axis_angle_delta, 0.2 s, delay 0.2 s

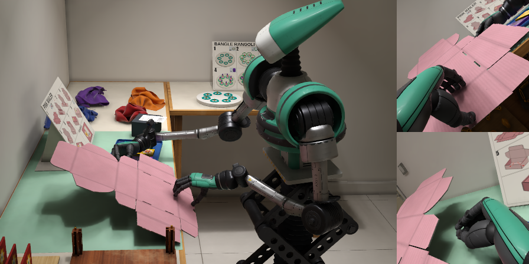R 575 -265 857, 13 93 -35, 97 -5 23, 0, tips 15 41 123, 22 51 125, 4 49 125, -12 51 122, -28 53 110. L 357 -68 806, 51 -19 -84, -79 29 -54, 55, tips 15 -11 125, 21 -81 126, 4 -82 125, -12 -82 122, -28 -85 109. Base. Camera 627 1631 1688, -17 -92 -35, -99 17 3

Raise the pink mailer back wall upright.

right position: 0.5 3.0 0.0; rotation: -0.10 -0.27 0.96 5.2; thumb: 0.1 0.2 0.0; index: 0.0 -0.2 -0.1; middle: 0.0 0.0 0.0; ring: 0.0 0.0 0.0; little: 0.0 0.0 0.0
left position: 0.1 0.0 -0.1; gripper: 3.7; thumb: 0.1 -1.6 -0.2; index: 0.0 0.8 -0.1; middle: 0.0 0.5 0.0; ring: 0.0 0.0 0.0; little: 0.0 0.0 0.0
base: 0.0 0.0 0.0
